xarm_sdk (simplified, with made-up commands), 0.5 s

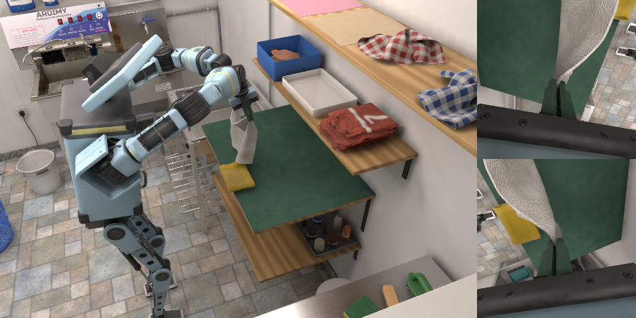R 570 -37 1180, 25 -10 -96, 97 -1 25, 3. L 558 167 1137, 21 -1 -98, -98 2 -21, 3. Base. Camera 152 -1346 2092, 20 74 -64, 95 -30 -5
right.set_servo_cartesian([569.8, -36.8, 1179.8, 165.5, 5.4, 88.0])
right.set_gripper_position(21)
left.set_servo_cartesian([558.5, 167.0, 1137.5, -167.8, -0.1, -91.1])
left.set_gripper_position(21)
base.move(0.0, 0.0, 0.0)

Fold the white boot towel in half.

right.set_servo_cartesian([569.8, -36.9, 1179.7, 165.5, 5.4, 88.1])
right.set_gripper_position(25)
left.set_servo_cartesian([558.4, 167.0, 1137.5, -167.8, -0.1, -91.2])
left.set_gripper_position(0)
base.move(0.0, 0.2, 0.0)
